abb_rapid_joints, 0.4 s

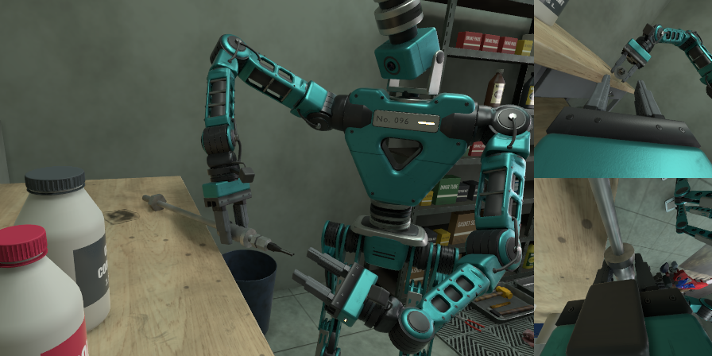R joints -45 132 16 106 -48 39 -55, 437 -293 35, 8 27 -96, -95 31 0, 41. L joints 36 2 -44 50 140 -68 102, 476 -116 30, -6 -95 29, -83 21 51, 44. Torso joints 216. Camera 1074 44 377, -88 -37 -28, -40 91 6
T_ROB_R: MoveAbsJ [-44.8,132.1,16.0,105.8,-48.4,39.3,-54.8], vmax, fine, tool0;
T_ROB_R: g_MoveTo 40.8;
T_ROB_L: MoveAbsJ [36.1,2.0,-43.7,50.3,140.0,-68.1,101.8], vmax, fine, tool0;
T_ROB_L: g_MoveTo 44.3;
Set_torso [215.9];

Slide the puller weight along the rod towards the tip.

T_ROB_R: MoveAbsJ [-47.7,134.3,18.2,98.5,-45.2,41.2,-52.5], vmax, fine, tool0;
T_ROB_R: g_MoveTo 1.3;
T_ROB_L: MoveAbsJ [36.3,3.8,-42.8,50.5,140.3,-69.9,102.5], vmax, fine, tool0;
